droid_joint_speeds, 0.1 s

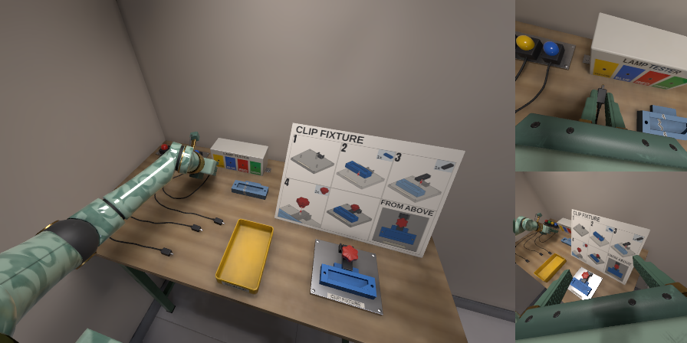R joints 10 54 31 141 -126 99 -31, 391 -300 359, 69 48 -54, 61 -78 9, 110. L joints 39 36 -32 76 -163 62 1, 640 344 52, 66 -3 -75, -3 -100 1, 15. Torso joints 387. Base. Head 16 43. Camera 129 23 579, 70 20 -68, 27 -96 0

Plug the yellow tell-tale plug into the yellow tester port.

[0.00, 0.00, -0.01, 0.00, -0.01, 0.00, 0.01, 0.00, 0.04, 0.00, -0.07, -0.07, 0.05, -0.07, 0.04, 1.00, 0.001, 0.000, 0.000, 0.00, 0.00, 0.00]
